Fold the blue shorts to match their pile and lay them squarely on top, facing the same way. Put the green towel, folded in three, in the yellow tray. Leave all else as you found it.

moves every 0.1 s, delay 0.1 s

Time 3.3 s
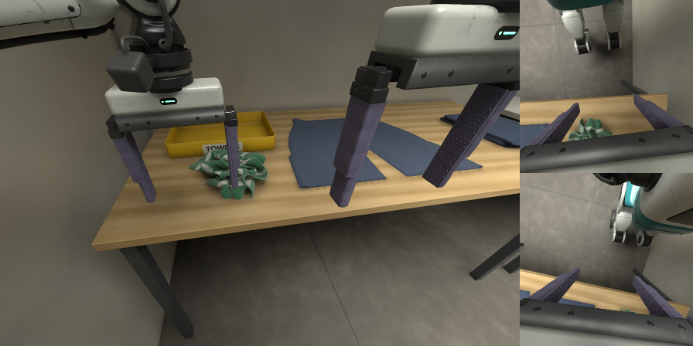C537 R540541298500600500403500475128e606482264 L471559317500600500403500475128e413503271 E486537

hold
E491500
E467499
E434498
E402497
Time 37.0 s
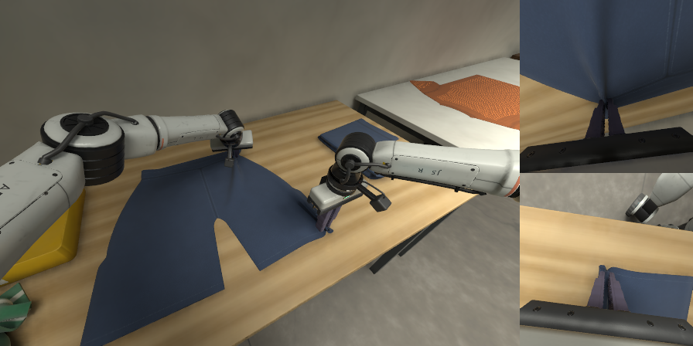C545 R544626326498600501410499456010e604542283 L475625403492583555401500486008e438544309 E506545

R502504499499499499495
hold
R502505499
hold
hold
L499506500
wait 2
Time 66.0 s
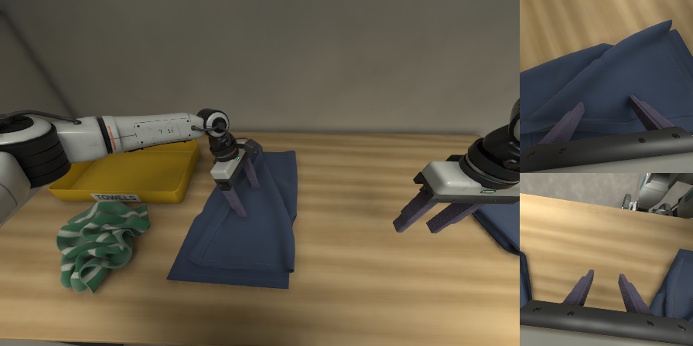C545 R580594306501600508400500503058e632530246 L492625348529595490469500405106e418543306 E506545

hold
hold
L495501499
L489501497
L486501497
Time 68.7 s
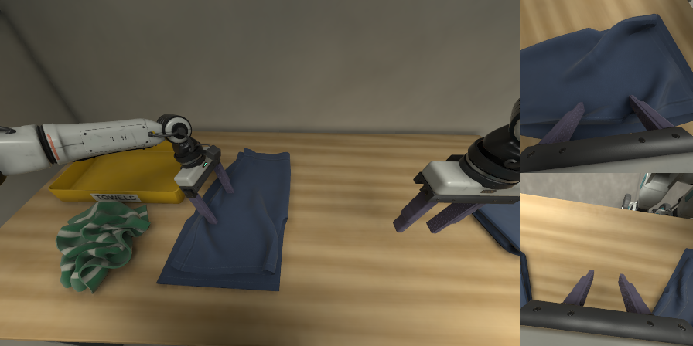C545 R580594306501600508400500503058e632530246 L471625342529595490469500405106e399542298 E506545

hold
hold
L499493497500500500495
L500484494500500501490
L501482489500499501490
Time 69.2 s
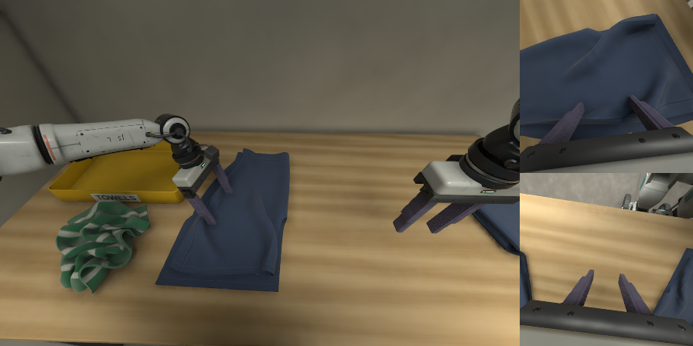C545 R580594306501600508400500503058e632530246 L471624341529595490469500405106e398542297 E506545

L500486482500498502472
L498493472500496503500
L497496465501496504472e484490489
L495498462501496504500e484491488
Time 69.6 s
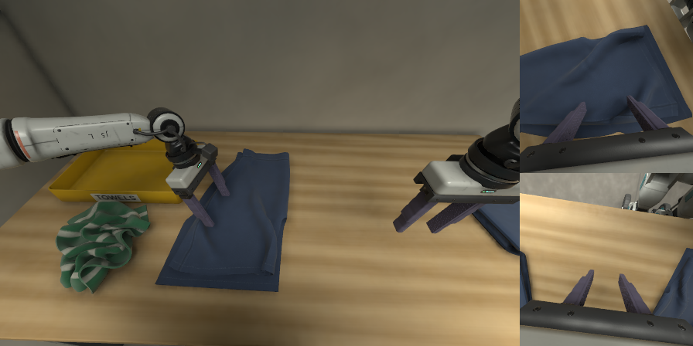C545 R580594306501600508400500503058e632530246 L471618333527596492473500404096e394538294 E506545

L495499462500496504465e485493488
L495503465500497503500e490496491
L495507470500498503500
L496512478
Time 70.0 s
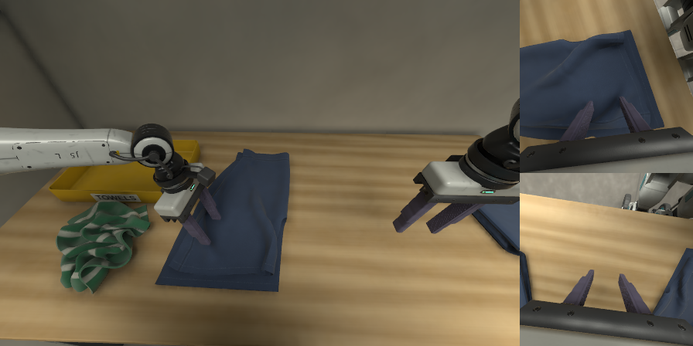C545 R580594306501600508400500503058e632530246 L469618319522597495478500402061e388535290 E506545

L497515487
L499510494
hold
hold
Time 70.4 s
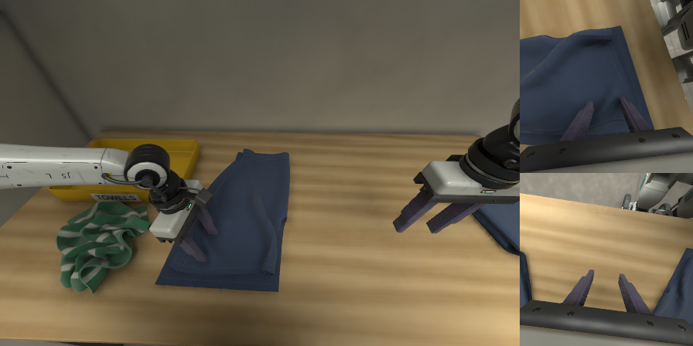C545 R580594306501600508400500503058e632530246 L467623310520598495479500402061e386537288 E506545

L500500500500499500500
hold
hold
L500500500500501500497
L500501500
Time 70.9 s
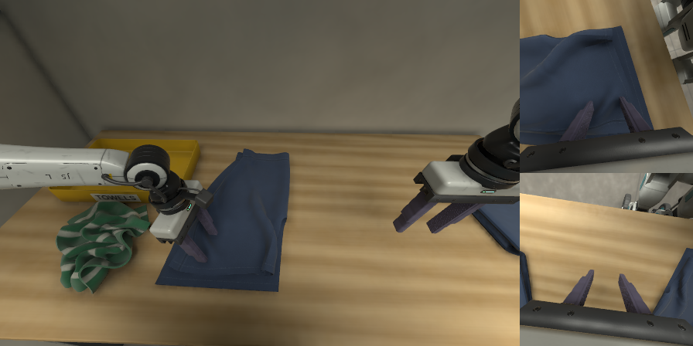C545 R580594306501600508400500503058e632530246 L467623310520598496480500402061e386537288 E506545

L500503500500500500500
L500503500
L501503500
L501503500
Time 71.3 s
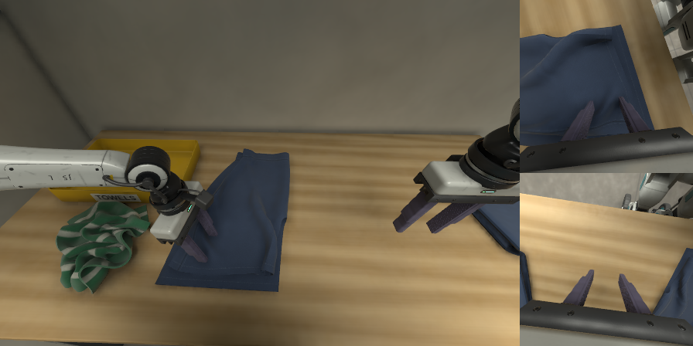C545 R580594306501600508400500503058e632530246 L467624310520598495480500402058e386537288 E506545

L500503500
L500503500
L500503500
L500503500
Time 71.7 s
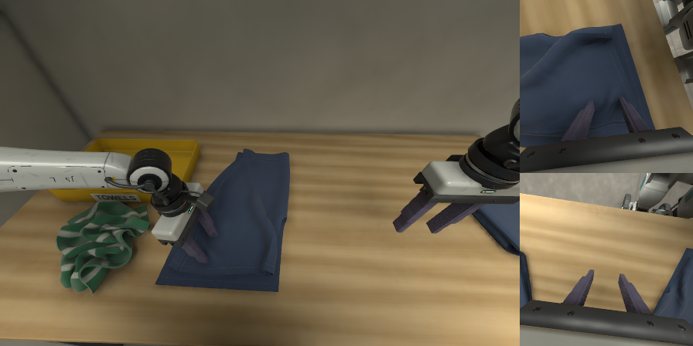C545 R580594306501600508400500503058e632530246 L467625310520598496479500402058e386538288 E506545

L500504500
L500500500
hold
hold
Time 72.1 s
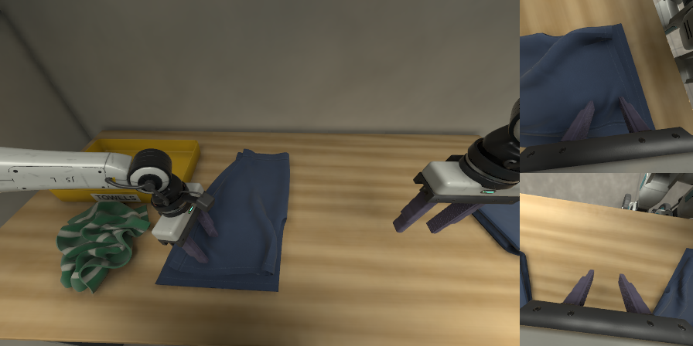C545 R580594306501600508400500503058e632530246 L467625310520598496480500402058e386538288 E506545

hold
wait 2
L496501498
L493501496
L491501495
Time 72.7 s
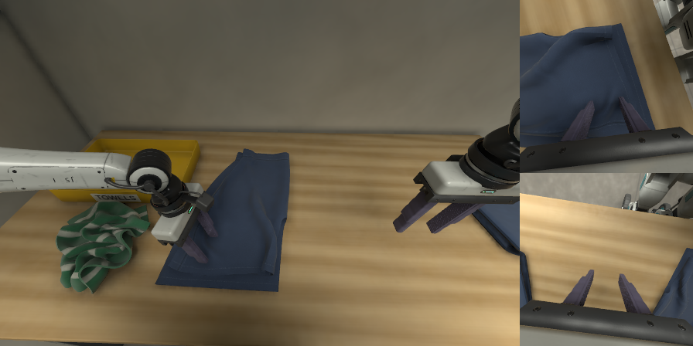C545 R580594306501600508400500503058e632530246 L467625310520598496479500402058e386538288 E506545

L490501495500500500500
L491501495
L491501495
L491501495
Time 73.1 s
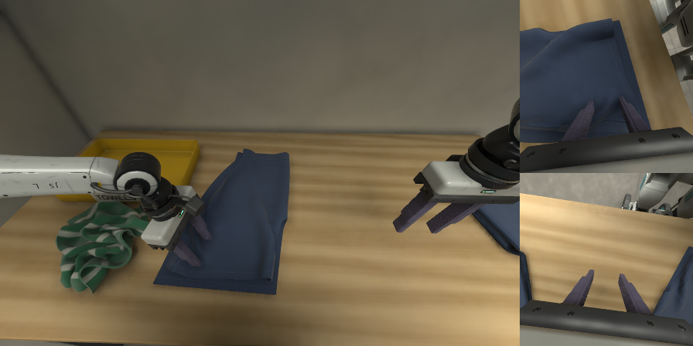C545 R580594306501600508400500503058e632530246 L463626308520598496480500402058e382538284 E506545

L490502495
L490502495500500500500
L491501495
hold
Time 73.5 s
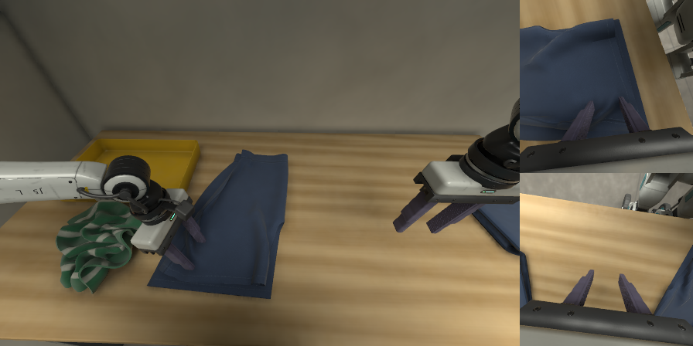C545 R580594306501600508400500503058e632530246 L460626306521598496479500402058e379538280 E506545

L497502499
hold
L499501499
hold
R497500500499502500500
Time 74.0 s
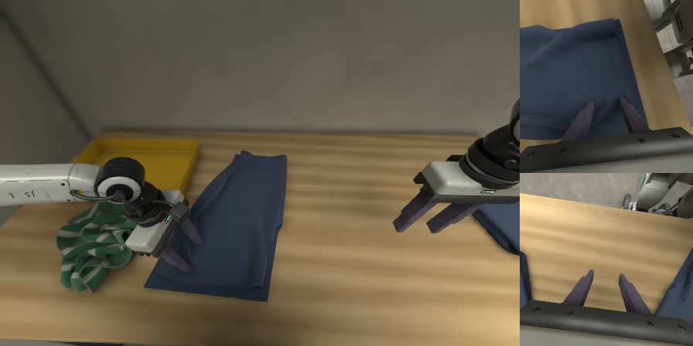C545 R580594306501600508400500503058e632530246 L458626305521598496479501402058e378538279 E506545

R490501499498505501500
R482503499497509502500
R474504498496514502500
R468505497495516502500
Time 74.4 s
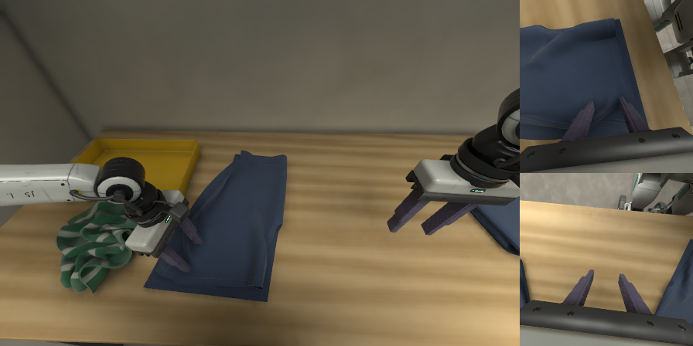C545 R577594306500600506400499509058e630530250 L458626305521598496479501402058e378538279 E506545

R467506497495517503500
R468506497495517503500
R468506497495517503500
R467507497495517503497e485499521
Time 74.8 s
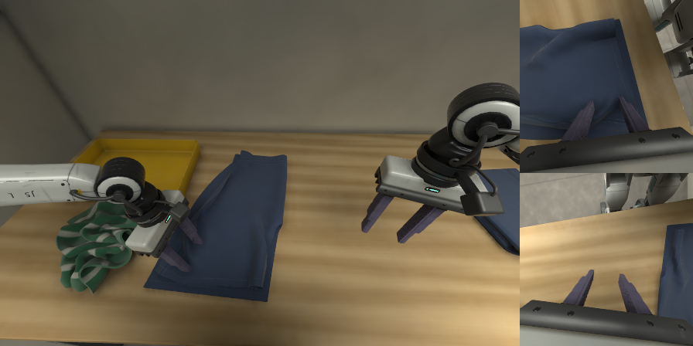C545 R562597304497600498407498536058e625530261 L458626305521598496479500402058e378538279 E506545

R467507497495517503500e486499519
R468506497495517503500e487501517
R468507497495517503500
R468507498495517503500
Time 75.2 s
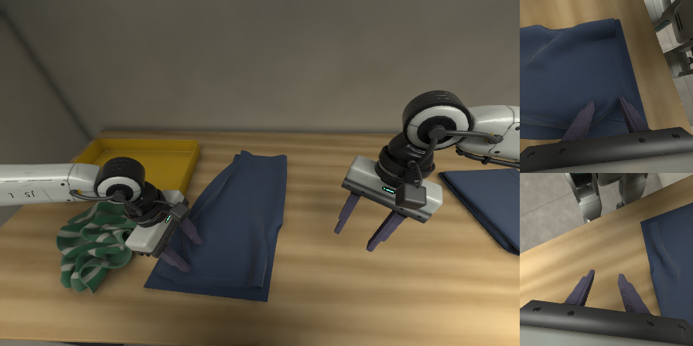C545 R549599303492599492418498557056e618530270 L458626305521598496479500402058e378538279 E506545

R468507498495517504500
R468507498496517504500
R469507498498517505500
R469507498499517505497
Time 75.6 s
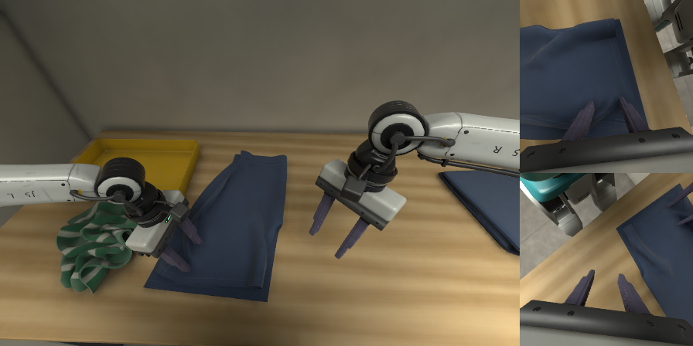C545 R533603302484598487438500578055e611532277 L458626305521598496479500402058e378538279 E506545

R468507498499517505500
R468507498498517506500e492505507
R469507499498517506500e491504507
R470507499499518506500
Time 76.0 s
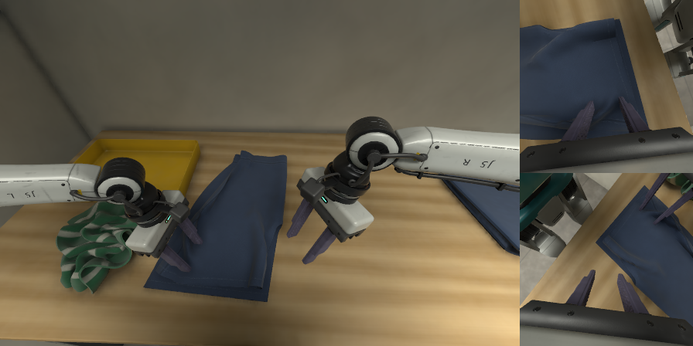C545 R519607301473596490461498592052e607535281 L458626305521598496479500402058e378538279 E506545

R470509498499518505500
R470510498499517505500
R469511499499517506497
R469513499499516506497
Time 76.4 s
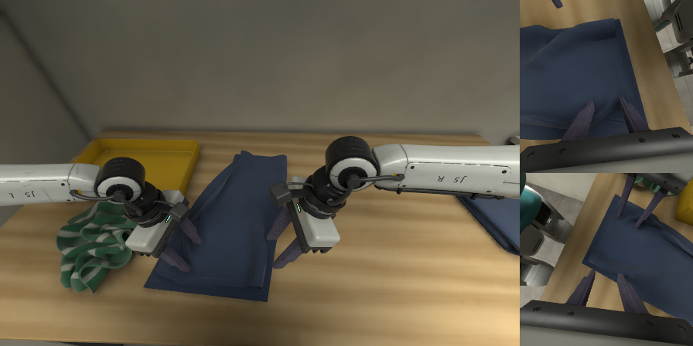C545 R506610300464593497487498599052e602538284 L458626305521598496479500402058e378538279 E506545

R469517499499514504500
R472520499499510503500
R479520499
R487516498
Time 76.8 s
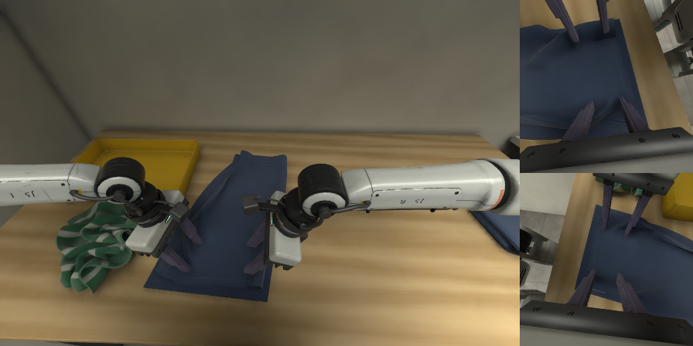C545 R493617300459591503508500600049e594545288 L458626305521598496479500402058e378538279 E506545

R494508499
hold
hold
hold
R500501500
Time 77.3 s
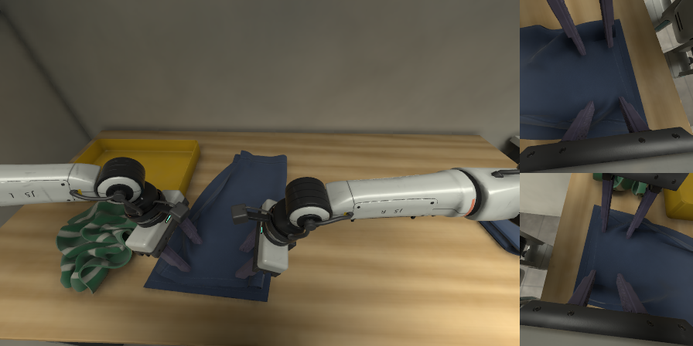C545 R489622299458591503508500600049e591548289 L458626305521598496479500402058e378538279 E506545

R500503500
R500503501
R500503500
R500503500
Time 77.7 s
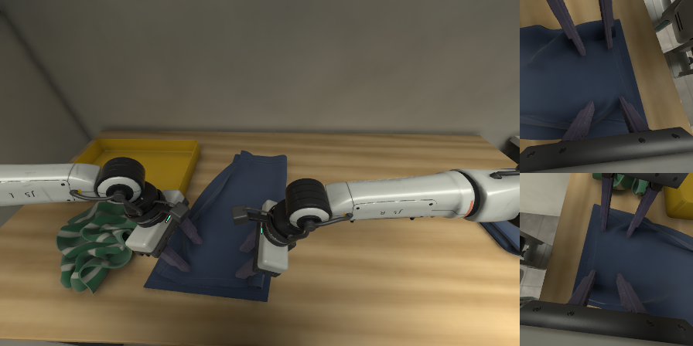C545 R489623300458591503508500600049e591548289 L458626305521598496479500402058e378538279 E506545

R500503500
R500503500
R501504500
R501503500
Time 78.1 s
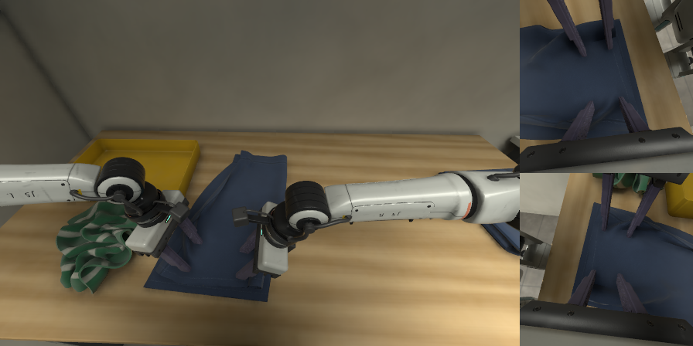C545 R489624300458591503508500600049e591549289 L458626305521598496479500402058e378538279 E506545

R500503500
R500504500
R500504500500501500500
R500500500500500500500 L500500500
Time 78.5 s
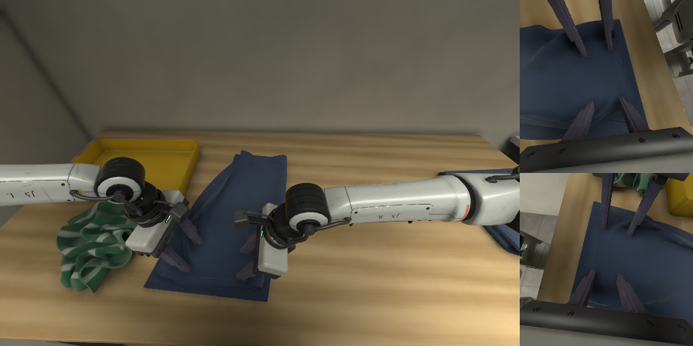C545 R489625300458591503508500600049e591550289 L458626305521598496479501402058e378538279 E506545

hold
hold
hold
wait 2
R501501498500501500500 L500501497
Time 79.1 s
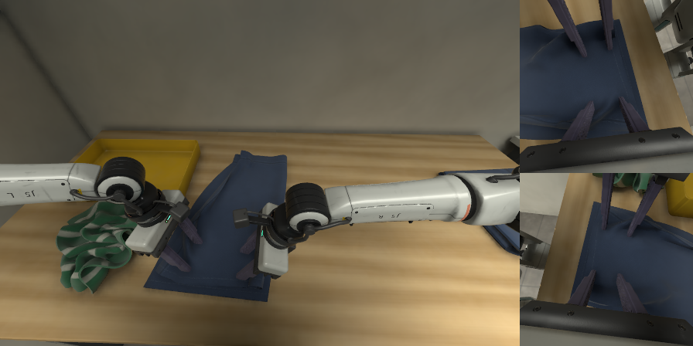C545 R489625300458591503508500600049e591550289 L458625305521598496479500402058e378538279 E506545

R502502495 L501502494
R502502490 L501502490
R503502487 L501501487
R503502486 L501501486
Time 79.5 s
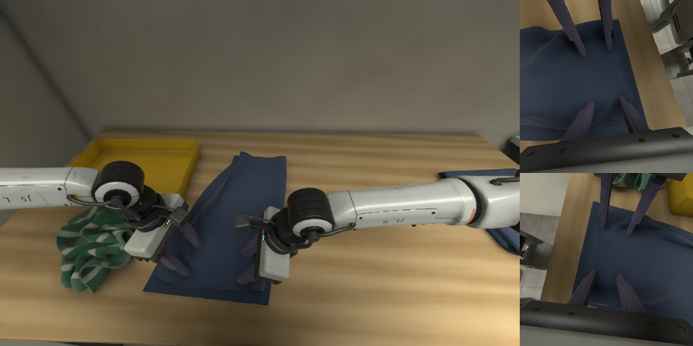C545 R490625297457590504509500600049e592550289 L458626302521598496479501402058e377538279 E506545

R503502486 L502502486
R503502486 L502502485
R502502485 L502501484
R502502484 L502502484
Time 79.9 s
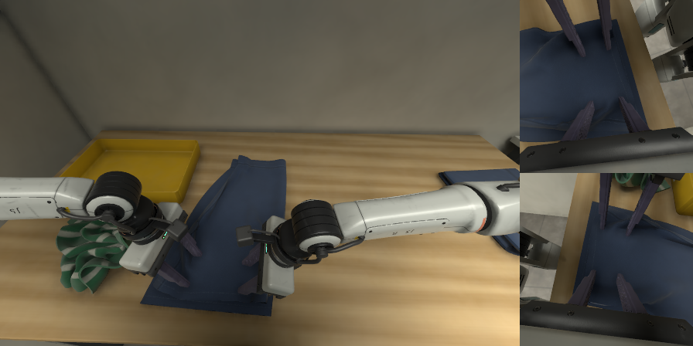C545 R491625291457590504509500600049e594551288 L459626296521598496479501402058e377539277 E506545

R502501484 L502502484
R502502485 L502501483
R502502485 L502501483
R501502486 L502502486
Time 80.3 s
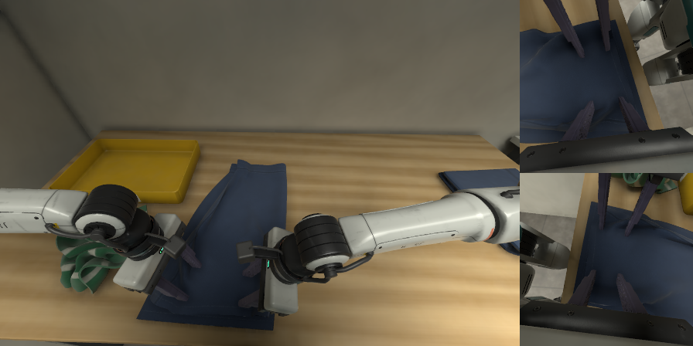C545 R492625285457590504509500600049e594552287 L460626289521598496479501402058e376539276 E506545

R500502490 L501502490
R500502494 L500501494
R500502497
hold
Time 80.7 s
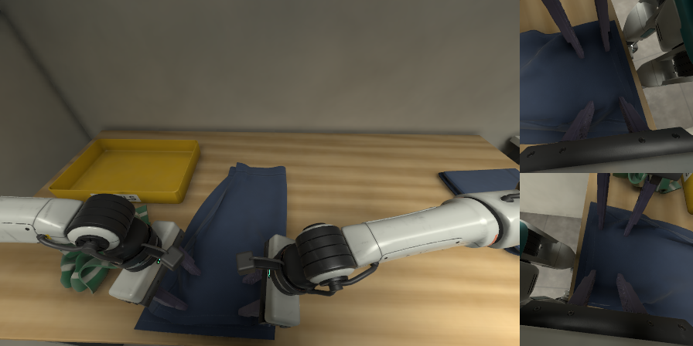C545 R492625282458590504509500600049e594553287 L461626286521598496479501402058e375540276 E506545

hold
R501493500500500500503 L500493501499500500503
R502483501500500499506e502485503 L501483502499500500507
R503477505 L502477506
R504477509499500500508 L503477509500500499506
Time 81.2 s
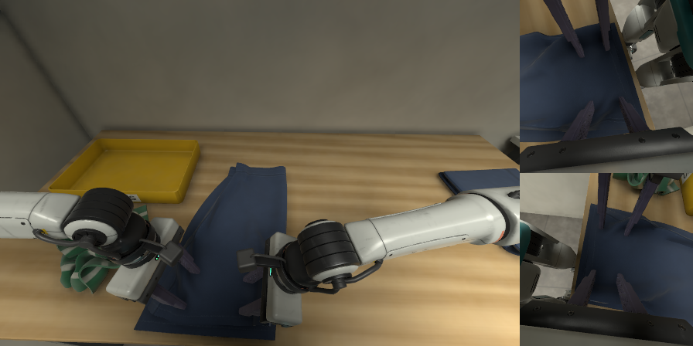C545 R492621282458591504509500600049e595550287 L461622286520598495479500402060e375538275 E506545

R506484512 L504484512499499499500
R507491514 L505491514499499498500
R507494516 L507494516499499497500
R508495518500501500504 L508495517499499497500
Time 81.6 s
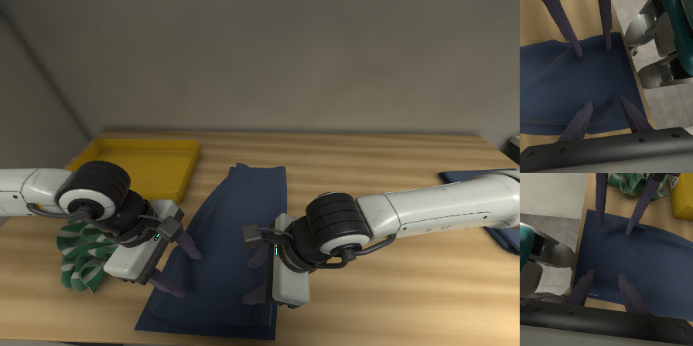C545 R495614287458591503509500600057e598544286 L462615291522597495480499402066e376536276 E506545

R509496520 L509496519499499497503
R509496521 L510496521e508495510
R510496523499500500500 L511496523500499497500e509494511
R511497525499501500504 L512496525499499497500
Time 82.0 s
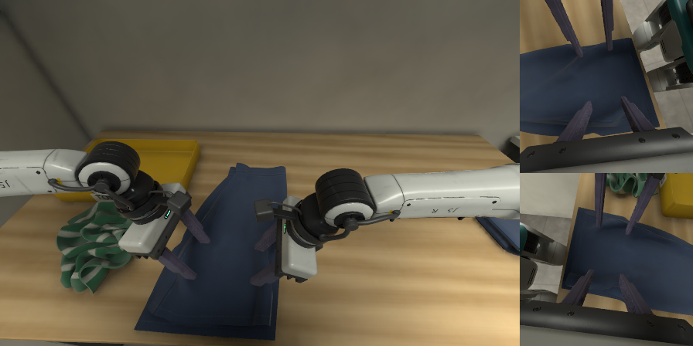C545 R499612296458591504510501600061e601543284 L466613299526596494482498402069e378535280 E506545

R511497528 L512497527499499497500
R511498529 L514498529500499497503
R512498531500501500500 L515498531500499497500
R513498533500501500504 L516498532499499498500
